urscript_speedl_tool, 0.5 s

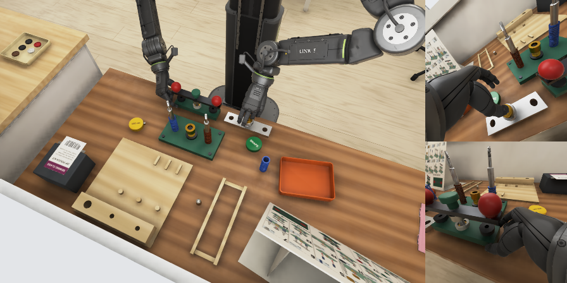R -147 773 603, 62 74 -28, -41 0 -91, 22, tips 12 16 104, 12 63 105, 5 37 53, -8 35 47, -18 35 43. L 81 704 490, -13 99 3, 34 2 94, 49, tips 12 -10 104, 20 -71 105, 5 -70 105, -8 -34 55, -18 -33 50. Base. Camera 798, -3 87 48, 100 3 0

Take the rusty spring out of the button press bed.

speedl(in_tool([0.000, 0.000, 0.000, 0.00, 0.00, 0.00]), a=5) # right
rq_move(232) # right
set_thumb([0.000, 0.000, 0.000]) # right
set_index([0.000, 0.000, 0.000]) # right
set_middle([0.000, 0.000, 0.000]) # right
set_ring([0.000, 0.000, 0.000]) # right
set_little([0.000, 0.000, 0.000]) # right
speedl(in_tool([0.058, -0.082, -0.002, 0.13, 0.62, -0.32]), a=5) # left
rq_move(108) # left
set_thumb([0.000, 0.009, 0.001]) # left
set_index([-0.001, 0.000, 0.000]) # left
set_middle([0.000, 0.001, 0.001]) # left
set_ring([0.000, 0.000, 0.000]) # left
set_little([0.000, 0.002, 0.000]) # left
set_base([0.000, 0.000, 0.000])
